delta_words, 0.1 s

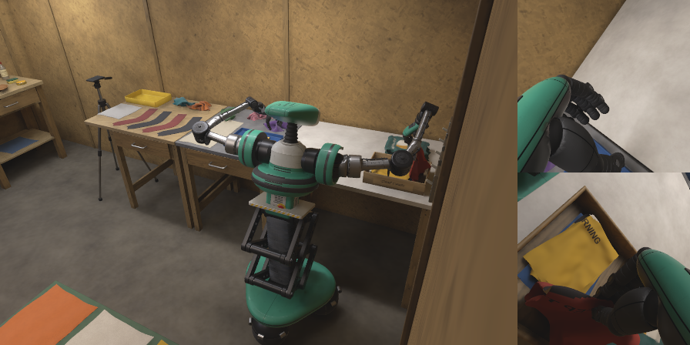R 741 958 1721, 34 94 3, -87 30 39, 0, tips 13 38 125, 21 50 126, 3 49 126, -12 47 121, -27 49 109. L 45 963 2055, 15 99 8, -88 17 -45, 51, tips 15 -14 125, 21 -80 125, 4 -80 125, -12 -81 121, -28 -83 109. Base. Camera 1164, -3 53 85, 100 5 0

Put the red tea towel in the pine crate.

R left 20 down 17 away 8 tipnear 2 tipleft 2t506534484i499482492m502489494r500500500l500501500 L right 0 open 1t500500500i500500500m500500500r500500500l500500500
